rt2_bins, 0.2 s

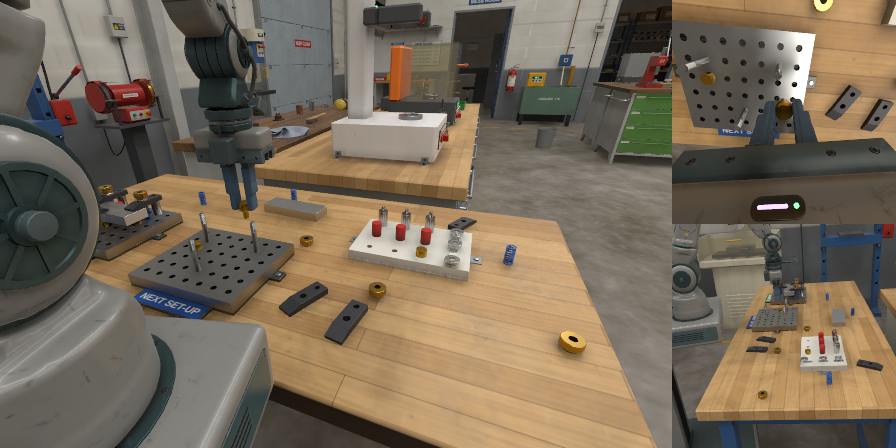R 415 -11 139, 0 -1 -100, -8 -100 1, 18. Base. Camera -71 -238 342, 89 13 -44, 13 -99 -3

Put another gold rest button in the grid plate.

0 127 131 97 128 128 128 254 128 128 128
